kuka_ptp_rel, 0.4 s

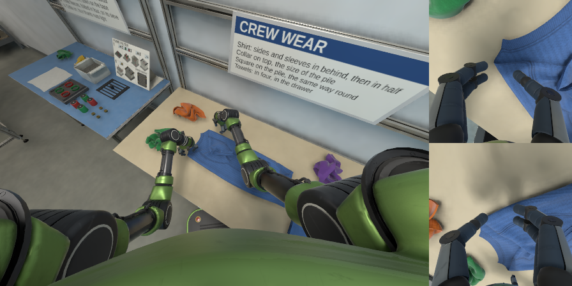R joints -8 23 68 22 -51 145, 683 -97 871, 10 2 -100, -81 -57 -9, 43, tips 0 -31 145, 12 30 147, -12 29 147. L joints -6 5 93 34 -84 108, 522 119 865, 5 6 -100, 21 -98 -5, 43, tips 0 31 145, 12 -30 147, -12 -30 146. Torso joints 705. Base. Head -6 60. Camera 100 -7 1693, 49 -5 -87, -10 -100 0

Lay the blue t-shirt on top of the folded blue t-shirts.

R: PTP_REL {A1 -2.27, A2 3.87, A3 -6.29, A4 0.97, A5 -1.53, A6 -2.26}
L: PTP_REL {A1 -1.97, A2 3.14, A3 -4.32, A4 2.98, A5 -7.11, A6 -8.41}
